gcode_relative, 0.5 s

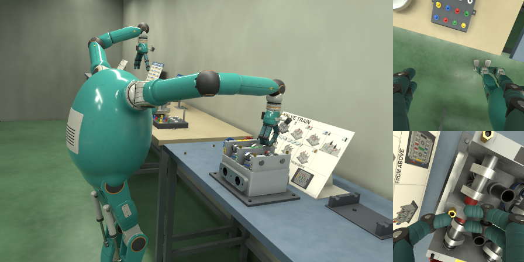R 396 -597 1035, 1 0 -100, -97 -24 -1, 16, tips 0 -18 131, 12 15 131, -12 14 130. L 336 432 1255, 0 0 -100, 0 -100 0, 126, tips 0 75 145, 12 -74 147, -12 -74 147. Base. Camera -639 -1468 1400, 58 77 -24, 81 -59 7

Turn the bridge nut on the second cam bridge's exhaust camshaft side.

T1 G91 G1 X26.8 Y2.0 Z-0.1 A0.0 B0.0 C0.0 S13.5
T1 M100 (thumb) 0.0 0.8 0.1
T1 M100 (index) 0.0 -1.2 0.0
M100 (base) 0.2 -0.5 -0.1
